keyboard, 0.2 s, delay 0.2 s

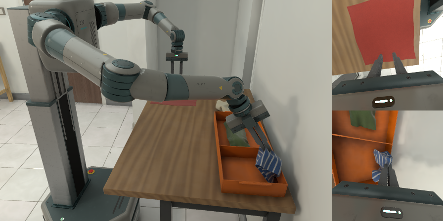R 341 515 732, 56 82 -8, 82 -57 -9, 3. L 61 543 1513, -1 100 -5, -99 0 14, 36. Base. Camera 625, 0 45 89, 100 1 0

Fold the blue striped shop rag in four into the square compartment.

R> a13 f10 w2 j1 x3
